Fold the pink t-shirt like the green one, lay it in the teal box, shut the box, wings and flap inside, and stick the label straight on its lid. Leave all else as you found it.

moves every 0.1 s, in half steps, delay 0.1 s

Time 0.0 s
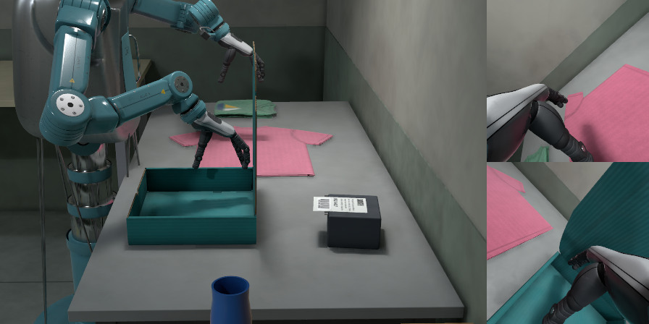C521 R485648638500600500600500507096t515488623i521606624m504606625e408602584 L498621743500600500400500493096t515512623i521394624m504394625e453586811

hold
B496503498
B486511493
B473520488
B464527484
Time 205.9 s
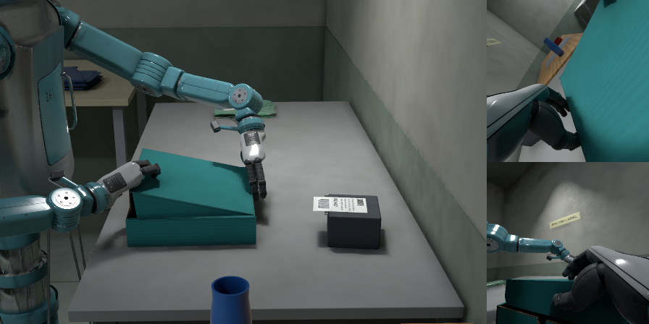C521 R442642601526539589582442501038t515519624i521569625m504573625e351628522 L507658619515599493490509599047t515484625i521422626m504423625e440603682

R503504500t500511498i500497499m500497499 Lt503499499i502501499
R504506501
R506510500t499509499i500500499m500496500
R506514500t499509499 Li501500500
R506516500t499511498i500499500
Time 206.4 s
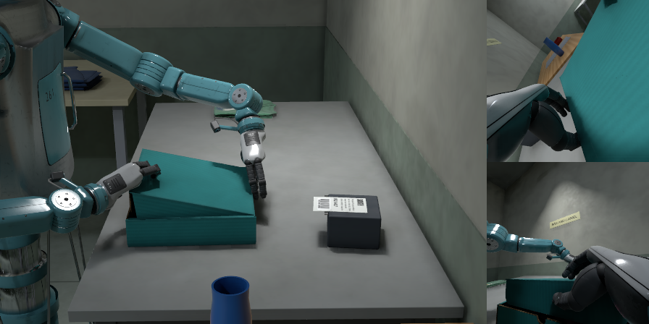C521 R442643601526538589582442501035t516520624i521566624m505574625e350628523 L507658619515599493490509599046t515483624i522423625m504423625e440603682

R504516501i500499500
R504516501t500511498m499497499 Lt503500501
R504516501i500501500 Li500499500
R506516500t500510499i500501501
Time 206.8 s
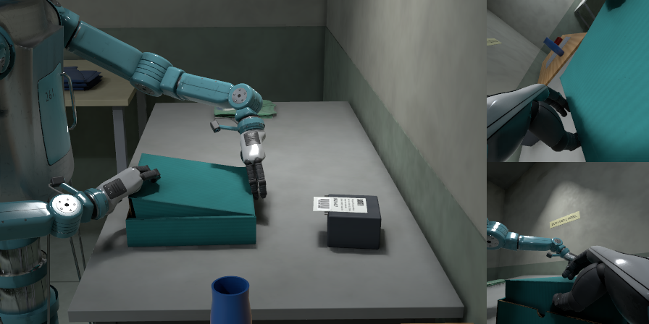C521 R442646601526538589581442501036t515519624i521566624m505574625e349629525 L507658619515599493490509599046t515484624i522423625m504423625e440603682

R506512500 L496504499
Rt501513498i500499500
Rt501513498 Li501499500
Rt502511498i500500499m499497500
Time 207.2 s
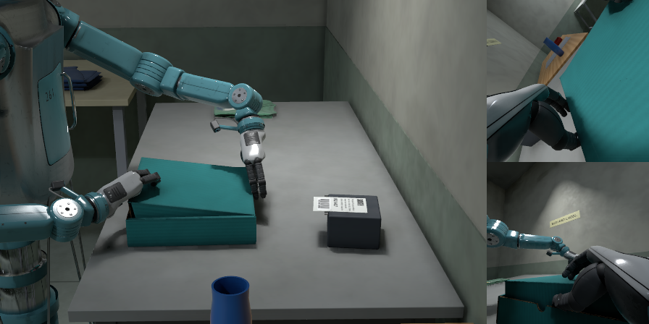C521 R442648601526538589581442501037t514518625i521566624m505574625e349630527 L507658619515599493490509599047t515484625i521422625m504423625e440603682

Ri500501500
Rt501509499m499498500 Lt502500500
R503502500499502504500t500503500i500500501m500499500
R501502501497502506500t499499500m500501500
R499502501495502509500t499499500i500501500m500502500 L499504499
R499500501495502512500t499501500i500500499m500500499 L500502500
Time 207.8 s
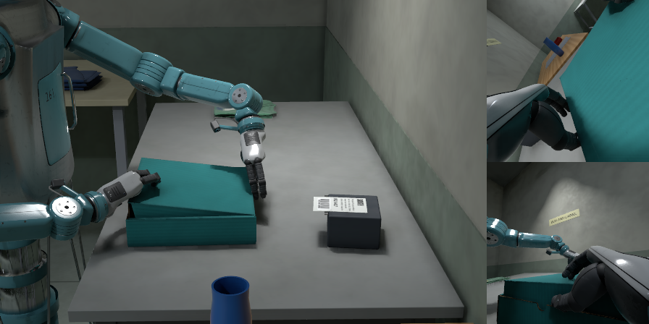C521 R442648601526540588583444501041t515515625i521567625m506575625e349629525 L507658619515599493490509599047t515484624i521422625m504423625e440603682

R497500503495504512500t499501500i500501500m500501500
R494500503495504512500t500499500i500503500m500502500 L501500499t502499500
R493500502495502512500t500495500i500511501m499507501 L501498499
R494500500495502512500t501499499i500507500m498503500 L503494500t501499500
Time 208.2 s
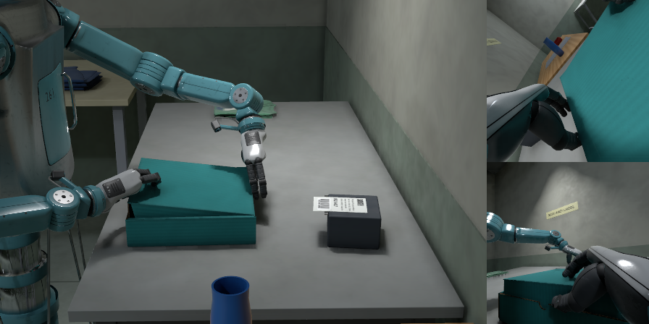C521 R441648602524546586587451501044t514515625i521569625m506578625e353627518 L507658619515599493491509599047t516484624i522422625m504423625e440603682

R494502500496502510500t501497500i500510501m498506500 L503488503
R494506500496502510500t501500500i500505501m498503500 L504482504t499500500i499500500
R496508502495502509500t500497500i500506500m498505499 L505474507t498500500
R497510500495502509500m498502500 L505470507
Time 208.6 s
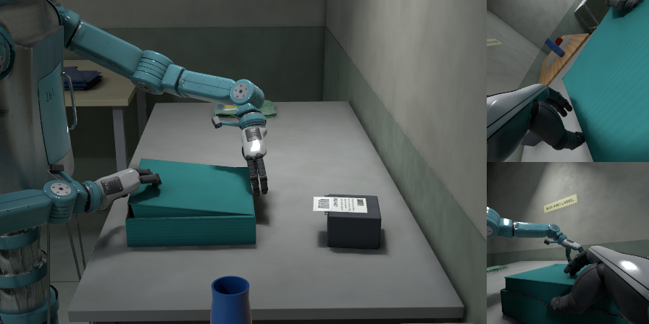C521 R440648602522550584591458502056t515512625i521580626m505586625e358623510 L508655619515599493491509599046t517484624i521422625m504423625e441602682

R497510500496502507500t500497500i500504500m498503500 L502470507
R497508500497502506500m498501500 L500472506e506484514
R499508499m498500500 L500474506
R500510500m499498500 L499476507
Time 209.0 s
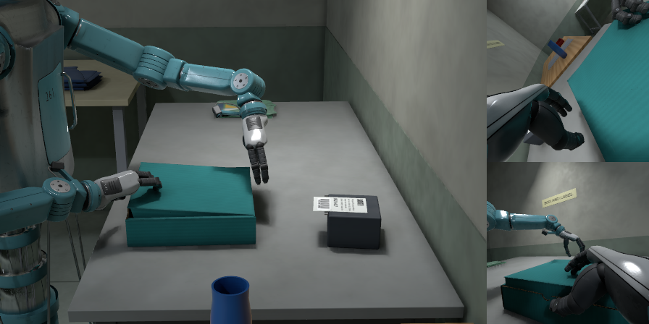C521 R439650602521553582592461501063t515509624i521584626m504590625e363622507 L508648621515599493490509599046t515484624i521422625m504423625e442599685

R500510500 L499476507
R500510500m500497501 L499476507
R500510500m500496501 L498476509
R499510501m500496500 L496476507
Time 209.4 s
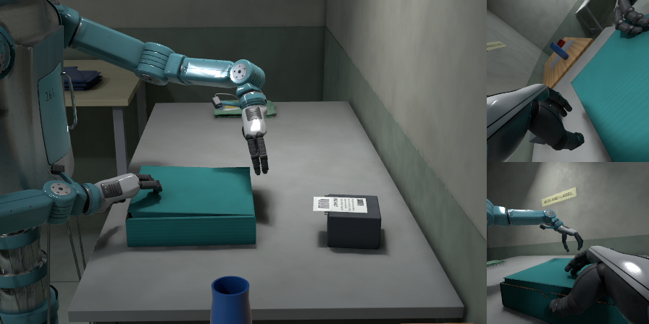C521 R439652602521553582592462501063t515509624i521585626m503589625e361622508 L508643622515599493491509599046t515484624i521422625m504423625e442597688

R499510501m500496500 L495476509
R499510501m499496500 L495476509
R499510501m499496500 L495476509
R500510500m499496500 L495478509
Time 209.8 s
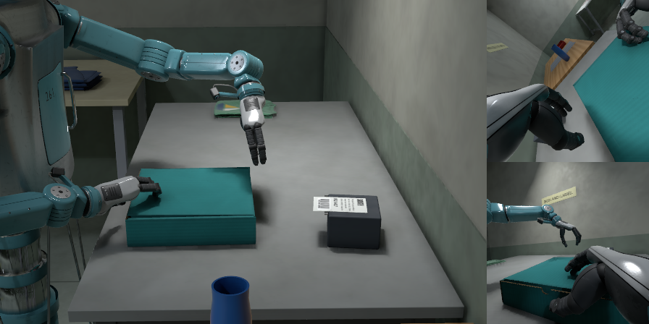C521 R439653602521553582592461501062t515509624i521585626m504587626e360623509 L507638624515599493491509599046t515484624i521422625m504423625e442596691

L496482507
R499506499m499496500 L497486506
R499506499m499496499 L497492503
hold
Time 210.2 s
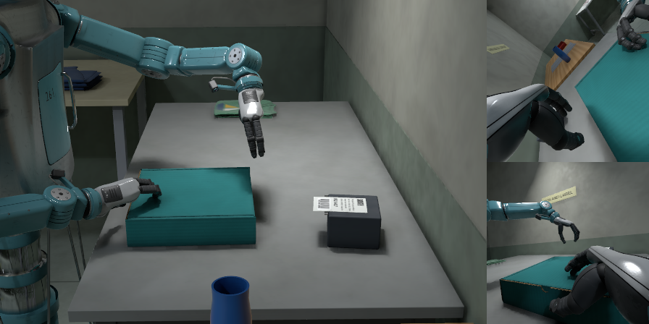C521 R439654602521553582592461501062t515509624i521585626m504587626e359624510 L506634625515599493491509599046t515484624i521422625m504423625e442595694

R500504500
Rm500495499
R500502500t500501500i500499500m500495500 L500500500
R499490499t500503500m500498500 L496496502
R499474499t501509500i500495500m500497500 L493492505i500501500
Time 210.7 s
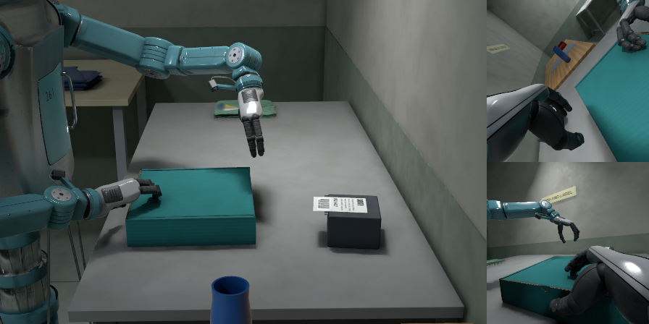C521 R439654602521553582592462501061t515509624i521584626m504586625e359624510 L506634626515599493491509599046t515484624i521422625m504423625e442595694

R501456496497500500500t501518498i500489499m500495499 L486488506
R505448488493498496500t501520497i500486498m500493499 L482486508t500499500i500502500m500501500
R513452480487498491500t499495500i500502500m500500501e547464454 L479484508i500501500
R523458475480498487500t499489501i500506501m500500501e549462458 L479484508i500501500
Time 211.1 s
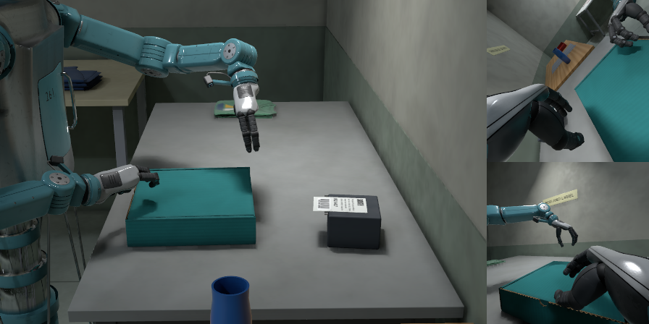C521 R440645600522556580592460503034t516527623i521572624m504579624e367619502 L503631627515599493490509599045t515483624i521423625m504423625e441595697

R534462466477498484500e555458458 L478486507
R545466460475498483500t500497500i501500500m500497500e555452461 L479488505t500499500i500501500m500501500
R552472458475498483500i500499500m500498500 L479490505t500496500i500502500m500502500
R555476458475498483500t500502500i500498500m500498500 L479488505t500499500i500501500
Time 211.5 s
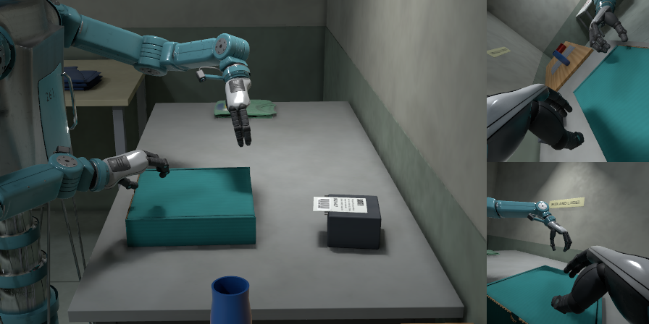C521 R448638592528566570586451512049t515515624i521579626m504579625e378610493 L498628628515599493490509599044t515483624i521424625m504424625e439595702

R553482459478500485500t500504500i500498500 L479492505t500496500i500503500
R552488464481500485500t500502501i500498500m500498500 L482494505500502500500t499500500i500501500
R551492468485500487500t500503500i500497500 L483494504501504501500
R551492471487502488500t501510499i500492499m500496499 L485494505501504501500m500501500
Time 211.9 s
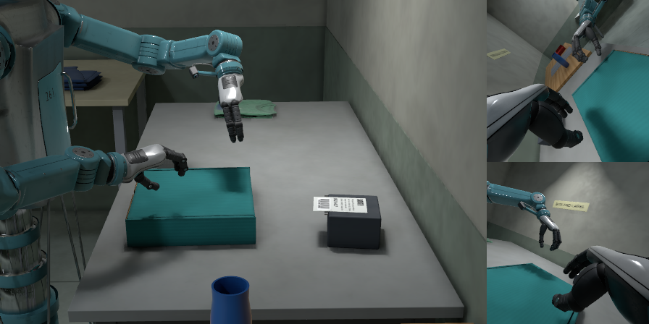C521 R460635583535573559580444521045t515518624i521577626m504577625e386601488 L494626630515599493491509599039t515480625i521426625m504425625e437595705

R551492471488502489500t500501500i500498500m500499500 L485494505
R554494471490502488500t500506499i500495499m500497499 L485496505501504501500t500499500
R555494472491502489500t499497500i500501500m500498500 L486496503i500501500
R557496473491502489500t500499500i500499500e527490500 L486494503503504500500m500501500
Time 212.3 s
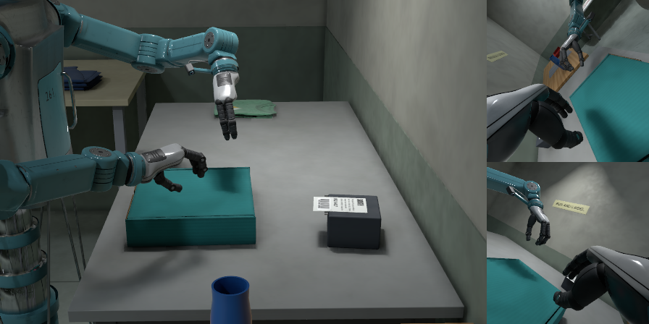C521 R471634576542574552576439525035t515523624i521571625m504574625e391598487 L490625631514599493494507600039t515480625i521426625m504426625e436594707

R558496475490500488500t500500501m500501500e530490503 L487496505t501496500i500502500
R560496476490500488500t500506499i500496499m500499500e531492504 L487498505500504500500t500499500m500501500
R561498477488502489500t500501500i500499500m500497500 L487498502500504500500e498494509
R560498479490502491500t500506499i500496500m500497500 L489498503501504501500
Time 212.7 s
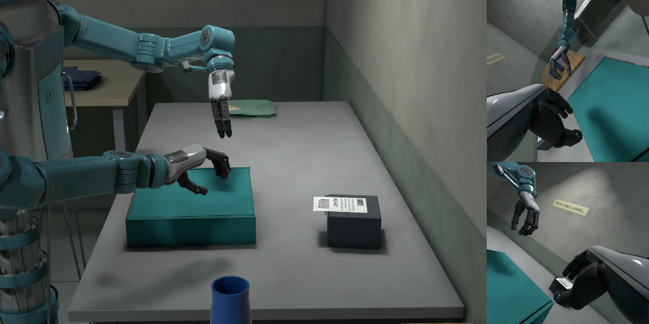C521 R484633571549574546570435530032t515525624i521569625m504573625e397596488 L487624631514599494497507600036t515478625i521428625m504427625e436594709

R550498484492502490500t500498501i500501501m500500501 L492498503
R536500487494502492500t500501500i500499500m500500501 L494500500501502501500
R520500493t500497500i500501500m500498500 L497500500
R508500497t500498500i500501500m500498500
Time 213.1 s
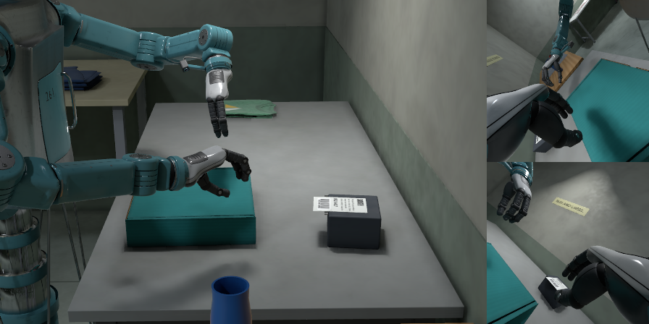C521 R494633567554573542567433532030t515525624i521569625m504572626e402597490 L486624632513599495498505600036t515479625i521428625m504427625e436593710

hold
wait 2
R497500497 L500500497 B500499501
R494500492500502500500 L500500492500502500500 B501499504
R489500485 L498500485500504500500 B502500507
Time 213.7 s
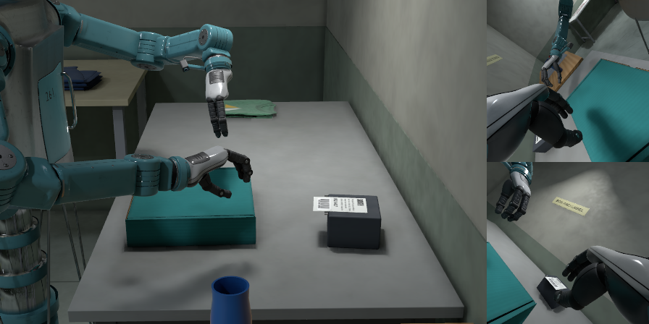C521 R494633567554573542567433532031t515524624i521570625m504570625e402597490 L486624632513599495498505600036t515479625i521428625m504427625e436593710

R488502481500504500500 L496500483500504500500 B503500510
R485500478500506500500 L495500479499506499500 B504500513
R480500471500506500500 L494498471499506499500 B504500515
R476500467500508500500 L494500468500508500500 B505500517
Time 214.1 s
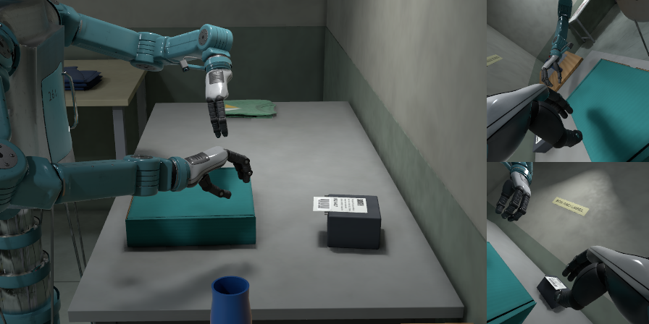C521 R495633567554573542567433532031t515524624i521570625m504570625e403596489 L486624632514599495499506600036t515479625i521428625m504427625e435593709

R473500464500508500500 L493500466500508500500 B506500519
R474502463500508500500 L493500464500508500500 B506500521
R474502460500508500500 L493500461500508500500 B506501522
R471500457500510500500 L493500461500510500500 B506501522
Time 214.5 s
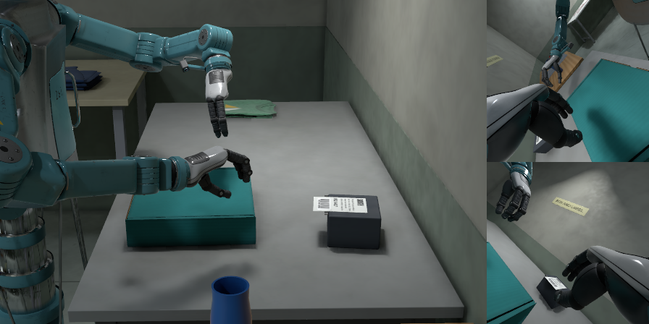C521 R495633567554573542567433532031t515524624i521570625m504570625e405593488 L486624631514599495498506600036t515479625i521428625m504427625e435594709

R471500460500510500500 L491500462500510500500 B506500522
R471500460500508500500 L491500462500508500500 B506500521
R473500459500508500500 L494500462500508500500 B506500521
R474500463500508500500 L494500465500508500500 B505500520
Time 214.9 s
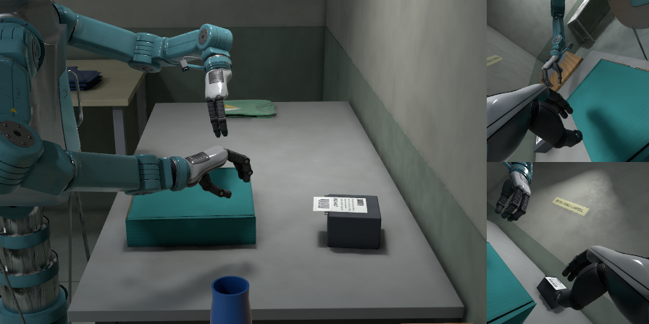C521 R494633567554573542567433532031t515524624i521570625m504570625e410586487 L486624632514599495498506600036t515479625i521428625m504427625e434594708

R477500468500508500500 L494500468500508500500 B505500518
R479500470500506500500 L494500471500506500500 B505500516
R482502473499506501500 L495500473500506500500 B504500514
R485500478499506501500 L495500479500506500500 B503500512
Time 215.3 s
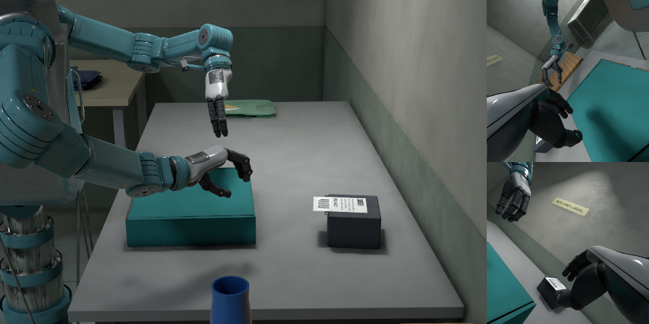C521 R495632567554573542566433532031t515524624i521570625m504570625e419576488 L486624632514599495498506600036t515479625i521428625m504427625e433594707

R488500484500504500500 L495500485 B503500509
R492500488 L498500490500502500500 B502500506
hold
R499500499
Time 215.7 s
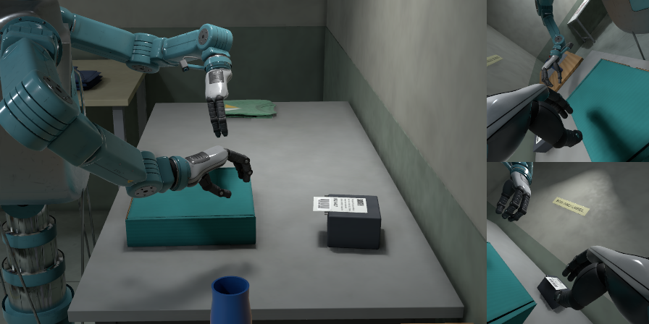C521 R495633567553574542567433533031t515524624i521570625m504570625e424571489 L486624632514599495498506600036t515479625i521428625m504427625e433594707

L499500499
hold
hold
hold
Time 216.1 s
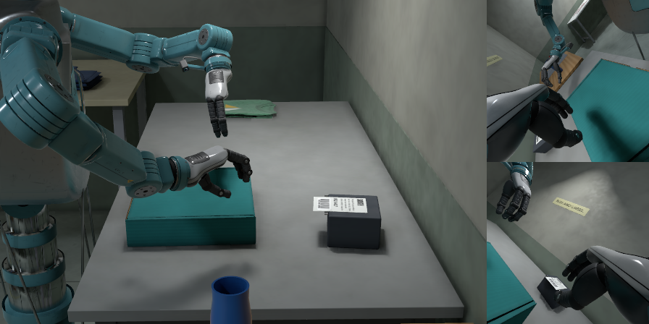C521 R494633567553574542567433533031t515524624i521570625m504570625e424570489 L486624632514599495498506600036t515479625i521428625m504427625e433594707

R503500500
R513504501500498497500
R526506502501494493500
R540510501505492488500t500501500m500499500
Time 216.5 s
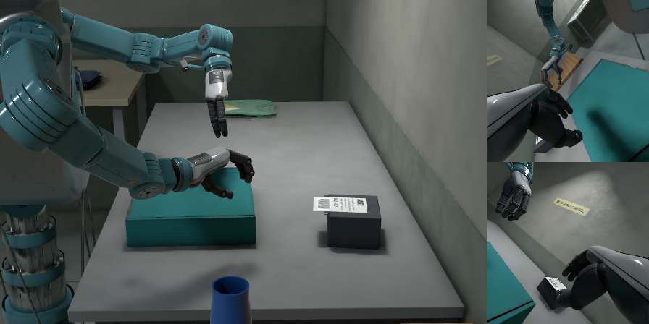C521 R496633567554573542565432534031t515524624i521570625m504570625e424572489 L486624632514599495498506600036t515479625i521428625m504427625e433594707

R551514500505490486500t500499500
R555518502505488486500t500504500i500497500m500498500
R554520500505488486500t500501500i500499500m500499500
R552524499505488486500t500503500i500498500m500499500
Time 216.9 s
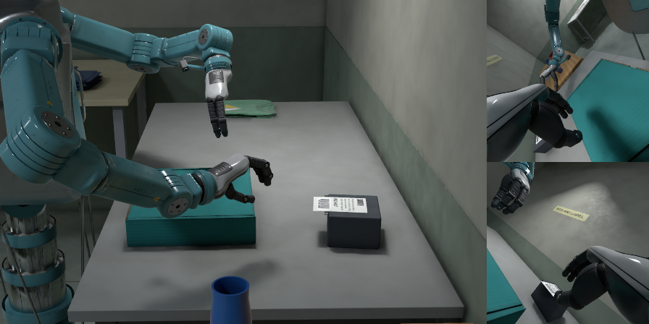C521 R507636568557565550555425536029t515525624i521569625m504569625e423585491 L486624632514599495498506600036t515479625i521428625m504427625e433594707

R550526502504490487500t500499500i500501500m500501500
R547526505504490487500
R546526506505490488500
R543528512505492491500
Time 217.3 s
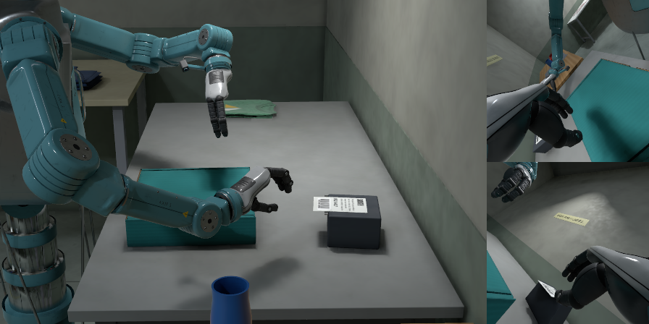C521 R518641568559558556544418537029t515525624i521569625m504569625e428596497 L486624632514599495498506600036t515479625i521428625m504427625e433594707

R542532519505492491500
R541534526504492490500
R538534529505492491500
R528530526504494493500
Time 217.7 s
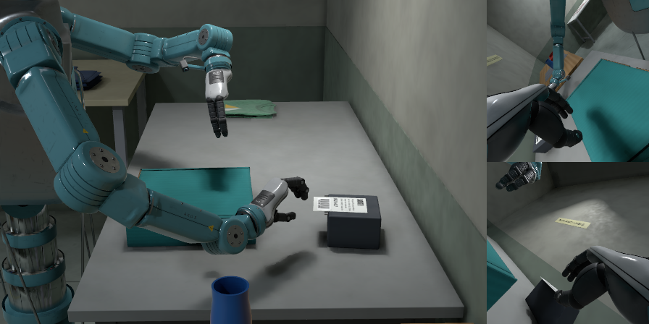C521 R527648573559551562536414537030t515525624i521569625m504569626e437605508 L486624632514599495498505600036t515479625i521428625m504427625e433594707

R519522520
R510512509501500499500
R503504503500500500500
hold
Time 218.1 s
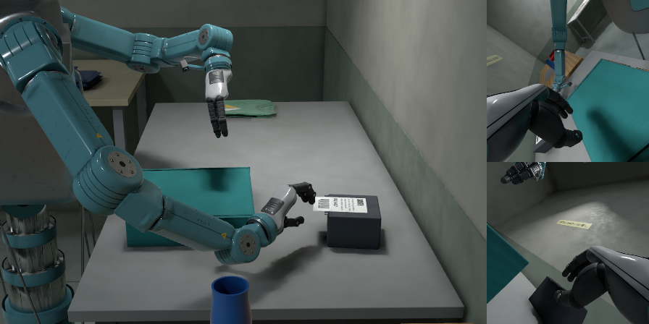C521 R530652577559548565533412536030t515525624i521569625m504569626e442610516 L486624632514599495498506600036t515479625i521428625m504427625e433594707

hold
R504500501m500499500
R512500505
R516500512t500504499i500497499m500498499
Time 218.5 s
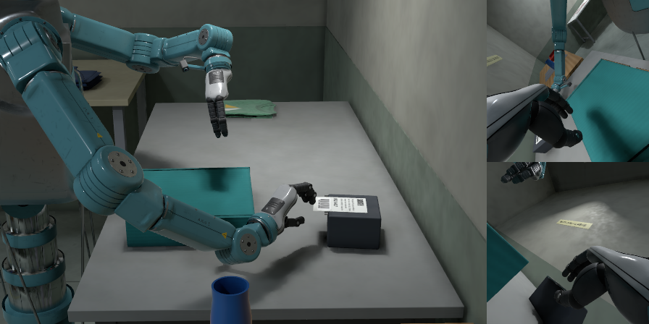C521 R531652577559549564533413536029t515525624i521569625m504569625e442610516 L486624632514599495498506600036t515479625i521428625m504427625e433594707

R519500515t500501500i500498500m500499500
R522500515t500504500i500497500m500498500
R522500515t500499501i500500501
R521502516t500502500i500498500
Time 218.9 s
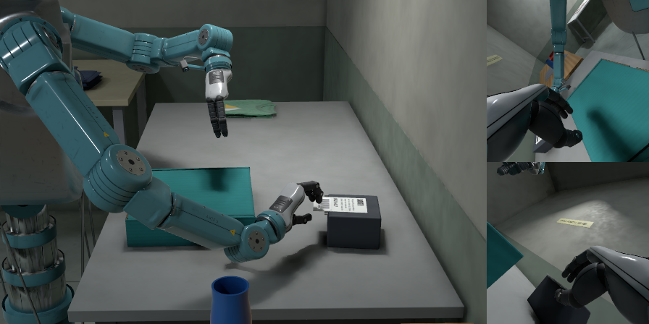C521 R535652580559549565533413536024t515527624i521566625m504567625e445611520 L486624632514599495498506600036t515479625i521428625m504427625e433594707

R521502516t500499500i500499500
R518500513i500501500
R512500508i500501500
R506500503
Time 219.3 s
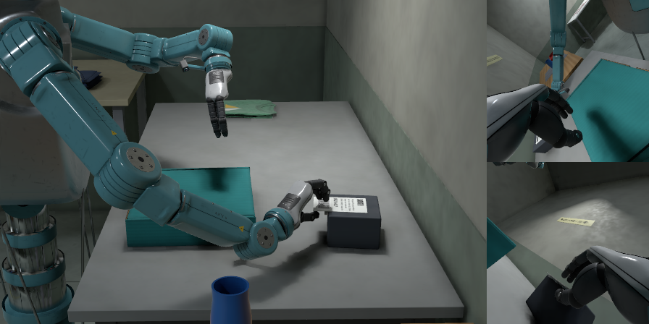C521 R539652583559549565533413536025t515527624i521566625m504566625e449611525 L486624632514599495498506600036t515479625i521428625m504427625e433594707

hold
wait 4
R499502501
hold
hold
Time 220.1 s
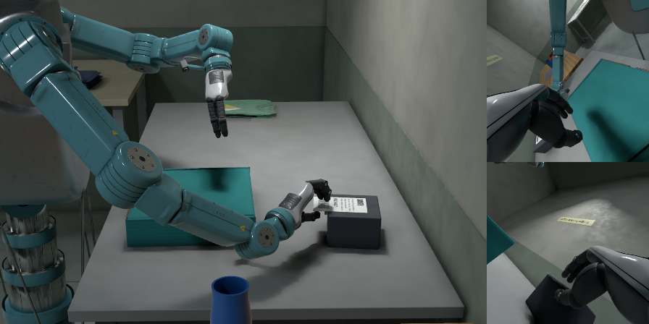C521 R540652583559549564533413536025t515527624i521567625m504566625e449612526 L486624632514599495498506600036t515479625i521428625m504427625e433594707

hold
Ri500499500
Rt500504499i500497499m500498499
Rt500501500i500498500m500498500
Rt500501500i500499500m500499500
Rt500504500i500497500m500499500
Rt500500501i500500501
Rt500499500i500499500
Rt500504499i500497499m500498500
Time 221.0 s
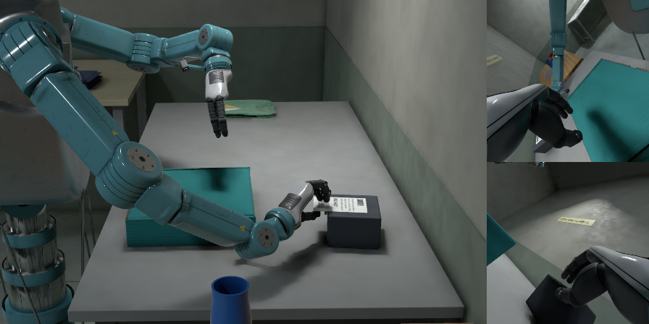C521 R540652584559549564533413536020t515529624i521564626m504564625e449612526 L486624632514599495498506600036t515479625i521428625m504427625e433594707

Rt500504500i500497500m500496501
Rt500503500i500498500m499500500
Rt500505499i500496499m500499499
Rt500499500i500499500m500499500
Rt500502500i500498500m500497500
Rt500499501i500500501m500499501
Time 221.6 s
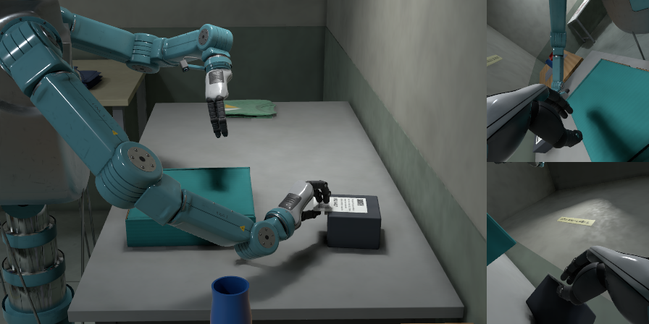C521 R540652584559549564533413536011t515534623i521559625m504562625e449612526 L486624632514599495498506600036t515479625i521428625m504427625e433594707

Rt500499500
Rt500504499i500497499m500498499
Rt500501500i500499500m500499500
Rt500504499i500497499m500498499
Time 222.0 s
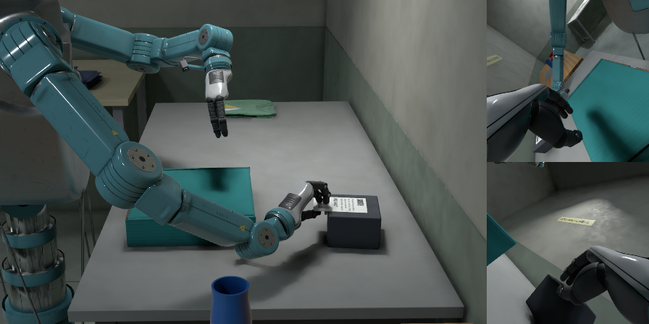C521 R540652584559549564533413536008t515535624i521557625m504560625e449612526 L486624632514599495498506600036t515479625i521428625m504427625e433594707

Rt501506498i500496498m500498499
Rt500499501i500501500m500499500
Rt500497501i500502501m500501501
Rt500501500i500499500m500500501
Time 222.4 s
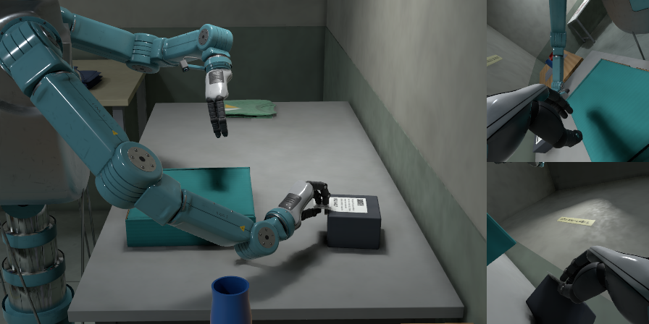C521 R540652583559549564533413536005t516537623i521556624m504558625e449612526 L486624632514599495498506600036t515479625i521428625m504427625e433594707

Rt500506498i500495499m500498499
hold
Rt500505499i500496499m500498499
hold
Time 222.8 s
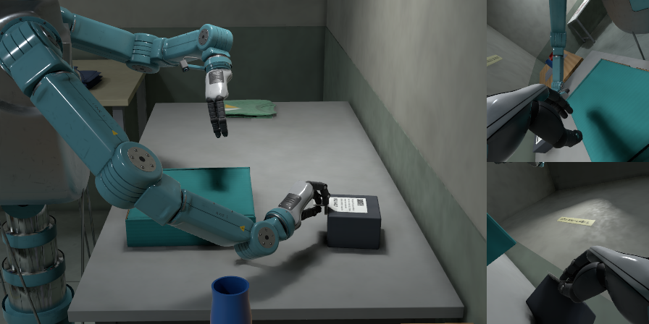C521 R540652583559549564533413536001t516540623i521554624m504557624e449612526 L486624632514599495498506600036t515479625i521428625m504427625e433594707

hold
Rt500505499m500498500
Ri499496499
hold
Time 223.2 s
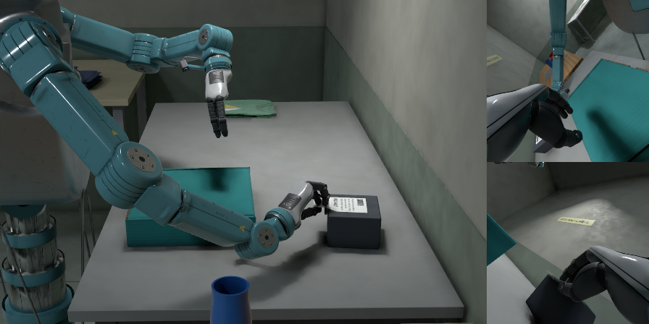C521 R539652583559549564533413536000t516540623i521554624m504556624e449612526 L486624632514599495498506600036t515479625i521428625m504427625e433594707

R501500501t500505498i499495498
Rt501506498m500498499
hold
Ri500496499m500499500
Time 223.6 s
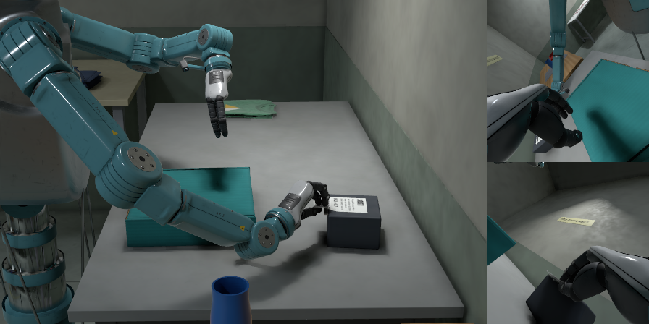C521 R540652583559549564533413536000t516540623i520553624m504555624e449612526 L486624632514599495498506600036t515479625i521428625m504427625e433594707

hold
hold
R501498501
R500494500
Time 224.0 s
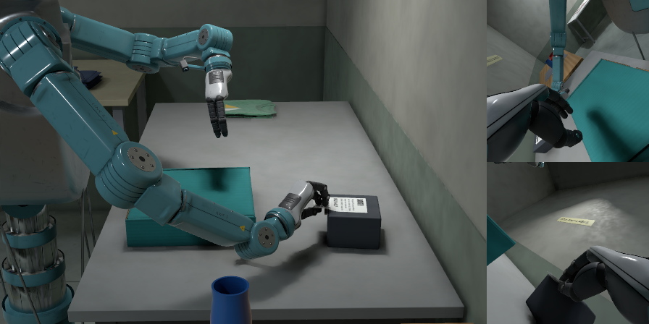C521 R540652583559549564533413536000t516540623i521553625m504555625e449612526 L486624632514599495498506600036t515479625i521428625m504427625e433594707

R500490500
R500486500
R499484501
R496486502
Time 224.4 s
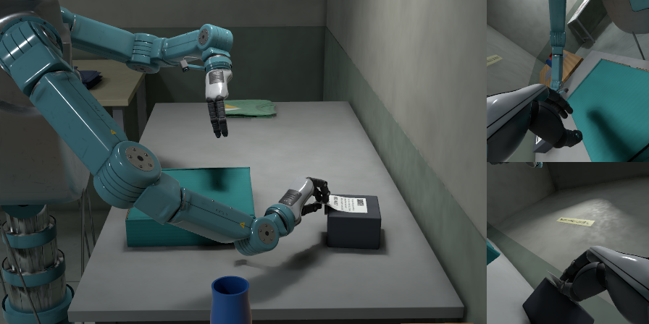C521 R540649583559549564533413536000t516540623i521553625m504554624e449611524 L486624632514599495498506600036t515479625i521428625m504427625e433594707

R494488500
R496486499i500495498m500499499
R494486500t500504499
R493486502
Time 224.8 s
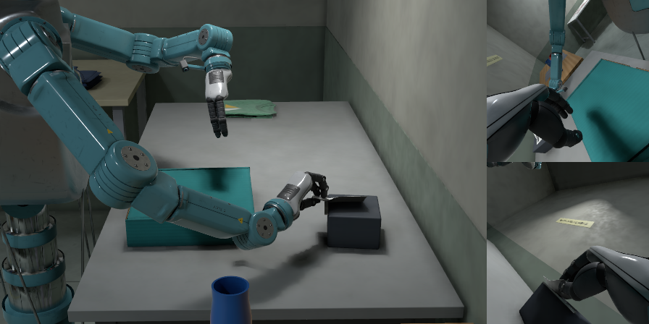C521 R539647584559549564533413536000t516542623i521552624m504554624e448610522 L486624632514599495498506600036t515479625i521428625m504427625e433594707

R493488502t500501499i500498499
R493488502m500500501
R494490500
R496494499t500502500
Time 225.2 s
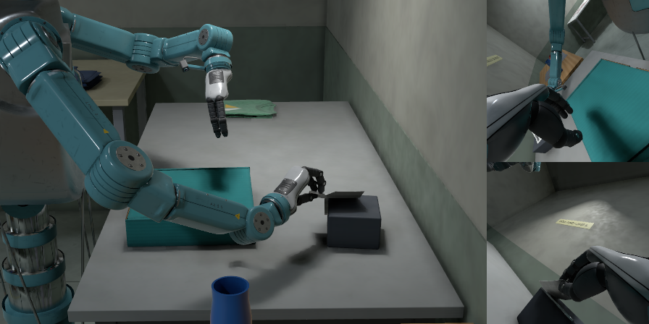C521 R537644584559549564533413536000t516541623i521552624m504555625e446609519 L486624632514599495498506600036t515479625i521428625m504427625e433594707

R497496500
hold
Rm500499499
Rt500503499
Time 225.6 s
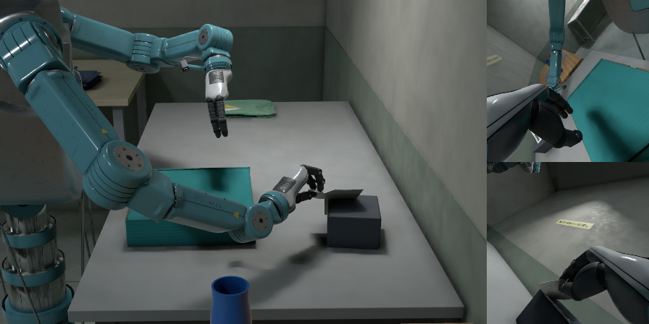C521 R537643584559549564533413536000t516541623i521552624m504555625e445608518 L486624632514599495498506600036t515479625i521428625m504427625e433594707

hold
R499496501
R496490502501500499500i500497499
R494482500
